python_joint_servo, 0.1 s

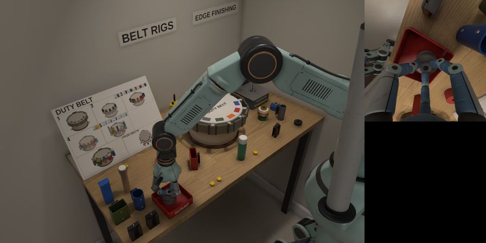R joints -53 51 82 -8 42 56, 330 475 48, 0 1 -100, 100 6 0, 20, tips 0 -17 146, 16 9 146, -17 9 146. Torso joints 284. Camera -252 790 832, 67 -45 -59, -58 -81 -4
arm.servo_j([-0.925, 0.895, 1.436, -0.143, 0.733, 0.972])
arm.gripper.move(0.020)
arm.move_thumb(0.000, -0.017, 0.146)
arm.move_index(0.016, 0.009, 0.146)
arm.move_middle(-0.017, 0.009, 0.146)
torso.move(0.284)

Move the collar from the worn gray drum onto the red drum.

arm.servo_j([-0.925, 0.876, 1.440, -0.142, 0.746, 0.970])
arm.gripper.move(0.005)
arm.move_thumb(0.000, -0.009, 0.143)
arm.move_index(0.005, 0.003, 0.141)
arm.move_middle(-0.006, 0.004, 0.141)
